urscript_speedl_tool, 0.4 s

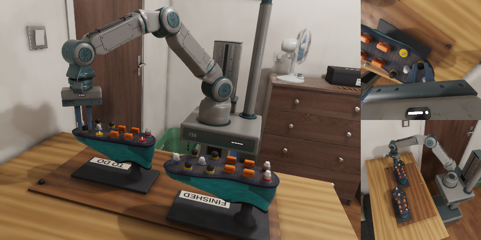R -281 324 750, 1 100 0, -94 1 -34, 17. Base. Camera 1334, 2 36 93, 100 -6 0

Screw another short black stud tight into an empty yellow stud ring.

speedl(in_tool([0.000, -0.001, 0.000, 0.00, 0.00, 2.22]), a=5)
rq_move(254)
set_base([0.000, 0.000, 0.000])
